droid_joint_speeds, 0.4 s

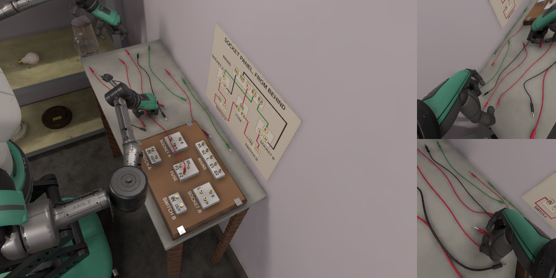R joints 97 6 -89 86 48 -74 75, 553 147 8, -1 7 -100, 98 21 1, 6, tips 17 32 106, 18 63 108, 6 43 74, -10 40 66, -21 39 59. L joints 123 83 -95 91 103 -69 -18, 547 439 140, -1 0 -100, -91 42 1, 37, tips 15 -11 112, 15 -82 113, 6 -44 74, -10 -40 66, -21 -39 60. Torso joints 153. Base. Camera 332 -565 900, 35 46 -82, 87 -48 10

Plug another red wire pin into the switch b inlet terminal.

[-0.04, -0.01, -0.02, -0.05, -0.04, 0.06, 0.00, 0.93, 0.000, 0.000, 0.000, 0.000, 0.000, 0.000, 0.000, 0.000, 0.000, 0.000, 0.000, 0.000, 0.000, 0.000, 0.000, 0.00, 0.00, 0.00, 0.00, 0.00, 0.00, 0.00, 0.61, 0.000, 0.000, 0.000, 0.000, 0.000, 0.000, 0.000, 0.000, 0.000, 0.000, 0.000, 0.000, 0.000, 0.000, 0.000, 0.000, 0.000, 0.000, 0.000]
